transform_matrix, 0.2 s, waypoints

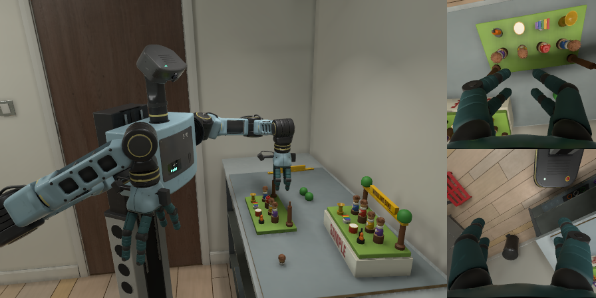R 280 -370 270, 0 0 -100, 0 100 0, 112, tips 19 -66 131, 19 66 131, -19 66 131, -19 -66 131. L 411 236 158, -1 0 -100, -36 93 1, 33, tips 18 25 131, 19 -25 131, -19 -25 131, -19 24 131. Base. Camera 675 -825 652, -41 86 -30, 91 41 -5
right matrix: -1.000 0.000 -0.002 0.280 0.000 1.000 -0.002 -0.370 0.002 -0.002 -1.000 0.270; gripper: 0.112; thumb: 0.019 -0.066 0.131; index: 0.019 0.066 0.131; middle: -0.019 0.066 0.131; ring: -0.019 -0.066 0.131
left matrix: -0.934 -0.357 -0.008 0.411 -0.357 0.934 0.004 0.236 0.006 0.006 -1.000 0.158; gripper: 0.033; thumb: 0.018 0.025 0.131; index: 0.019 -0.025 0.131; middle: -0.019 -0.025 0.131; ring: -0.019 0.024 0.131
base: 0.000 0.000 0.000

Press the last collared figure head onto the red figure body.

right matrix: -1.000 0.000 -0.001 0.280 0.000 1.000 0.000 -0.370 0.001 0.000 -1.000 0.270
left matrix: -0.995 0.097 -0.001 0.437 0.097 0.995 -0.002 0.154 0.001 -0.002 -1.000 0.155; index: 0.019 -0.024 0.131; middle: -0.019 -0.024 0.130; ring: -0.019 0.024 0.130
